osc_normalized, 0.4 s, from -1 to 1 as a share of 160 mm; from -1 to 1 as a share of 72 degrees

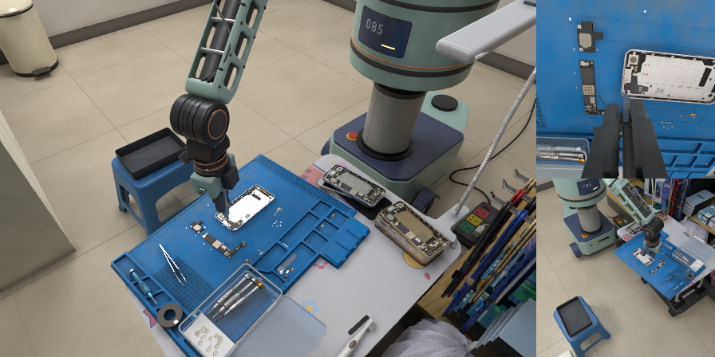R 709 74 484, -4 8 -100, -91 -42 0, 10. Camera 945 521 1083, -44 -55 -71, -77 63 -1

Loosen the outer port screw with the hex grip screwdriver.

[-0.021, 0.007, 0.002, 0.000, -0.004, -0.647, 1.00]
